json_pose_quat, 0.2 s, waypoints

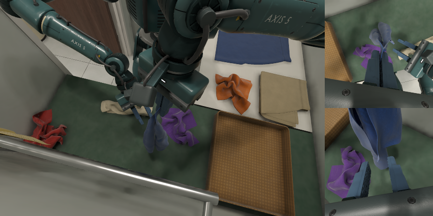R 447 135 1003, 39 60 -70, 84 -54 0, 29. L 468 201 1226, 25 1 -97, -33 -94 -9, 2. Base. Camera 577 235 1530, -34 -11 -93, -41 91 5
{"right": {"position": [0.447, 0.135, 1.003], "rotation": [0.188, -0.809, -0.440, -0.342], "gripper": 0.029}, "left": {"position": [0.468, 0.201, 1.226], "rotation": [0.025, -0.977, 0.170, -0.124], "gripper": 0.002}, "base": [0.000, 0.000, 0.000]}

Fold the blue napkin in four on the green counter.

{"right": {"position": [0.450, 0.144, 0.996], "rotation": [0.188, -0.808, -0.440, -0.343], "gripper": 0.028}, "left": {"position": [0.468, 0.202, 1.226], "rotation": [0.025, -0.977, 0.171, -0.124], "gripper": 0.000}}
